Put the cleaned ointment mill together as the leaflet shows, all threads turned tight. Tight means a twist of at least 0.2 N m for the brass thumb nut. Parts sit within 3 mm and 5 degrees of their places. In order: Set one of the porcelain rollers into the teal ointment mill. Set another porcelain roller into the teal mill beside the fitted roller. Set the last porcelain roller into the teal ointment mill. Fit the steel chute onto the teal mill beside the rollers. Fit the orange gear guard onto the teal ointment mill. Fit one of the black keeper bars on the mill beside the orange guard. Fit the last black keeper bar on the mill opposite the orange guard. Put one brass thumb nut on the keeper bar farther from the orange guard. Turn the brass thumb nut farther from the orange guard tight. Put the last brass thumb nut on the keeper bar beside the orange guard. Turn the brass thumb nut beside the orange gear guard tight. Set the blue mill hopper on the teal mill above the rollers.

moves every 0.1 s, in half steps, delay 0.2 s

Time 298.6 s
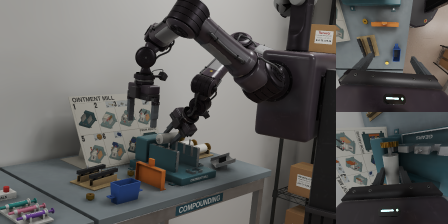C510 R510605711452574547553567448039e576509728 L486577636500600500567500425110e516489569

R504504501
R504506499
R504508499
R504508499
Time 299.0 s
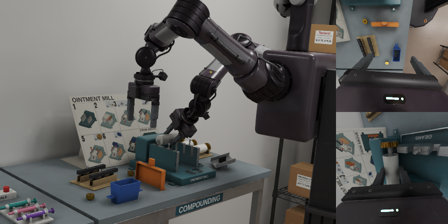C510 R510606711453574547553567448039e575510728 L486577636500600500567500425110e516489569

R502506501
R502506501
R504506499
R504506499
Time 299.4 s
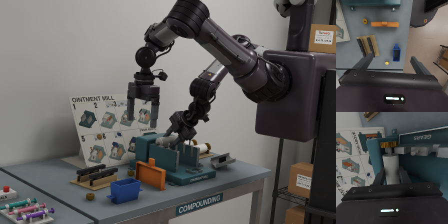C510 R510609711453574547553567448039e575512728 L486577636500600500567500425110e516489569

R504506501
R504508501
R504508501
R504508499
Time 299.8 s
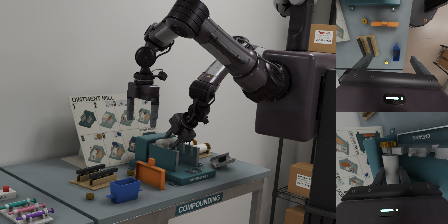C510 R511611711453574547553567448039e574513728 L486577636500600500567500425110e516489569

R502506499
R502506499
R504506499
R504508501e493504492
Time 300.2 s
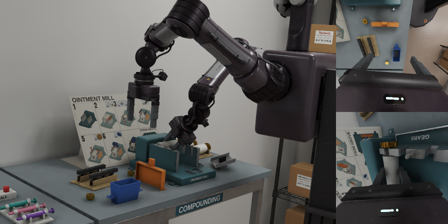C510 R510614711453574547553567448039e573515728 L486577636500600500567500425110e516489569

R504508501
R504506501
R504506499
R504506499
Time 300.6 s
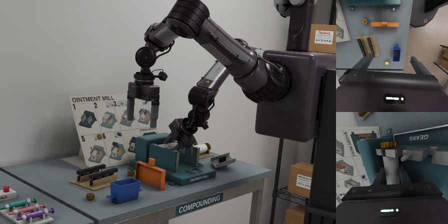C510 R510616711453574547553567448039e573516727 L486577636500600500567500425110e516489569

R504508499
R502508501
R502506501
hold
